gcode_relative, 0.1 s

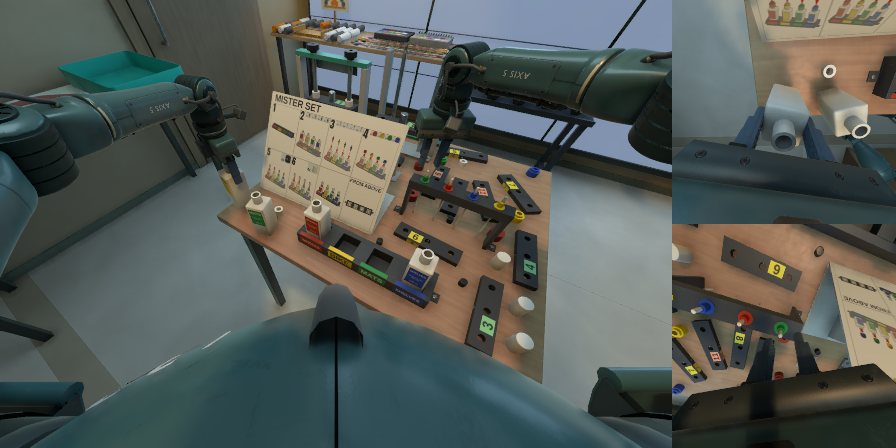R 602 -235 202, 0 0 -100, 2 100 0, 28. L 622 287 146, 1 -1 -100, -72 -69 0, 51. Base. Head 0 50. Camera 106 0 547, 64 0 -77, 0 -100 0

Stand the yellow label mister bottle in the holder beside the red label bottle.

T2 G91 G1 X0.2 Y-0.8 Z22.7 A0.0 B0.0 C0.0 S46.8
